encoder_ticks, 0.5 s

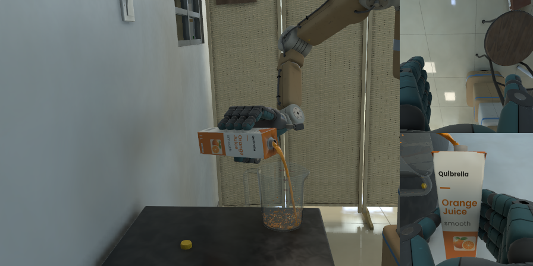R joints -54 46 107 84 48 -25, 229 -645 208, 84 -54 0, -5 -8 100, 62, tips 0 -55 180, 43 33 183, 14 33 183, -14 33 183, -43 33 183. L joints 51 14 59 16 -108 98, 653 241 192, 0 0 -100, 0 -100 0, 156, tips 0 97 180, 43 -93 183, 14 -93 183, -14 -93 183, -43 -93 183. Torso joints 553. Camera 1236 -543 476, -95 -20 -24, -18 98 -7
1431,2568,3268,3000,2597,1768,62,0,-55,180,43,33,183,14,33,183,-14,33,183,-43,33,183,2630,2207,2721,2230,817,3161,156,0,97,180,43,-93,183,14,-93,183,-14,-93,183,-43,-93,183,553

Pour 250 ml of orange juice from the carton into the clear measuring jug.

1428,2570,3272,3002,2600,1767,47,0,-36,178,43,27,182,14,27,182,-14,27,182,-43,27,182,2629,2207,2721,2230,817,3161,156,0,97,180,43,-93,183,14,-93,183,-14,-93,183,-43,-93,183,553
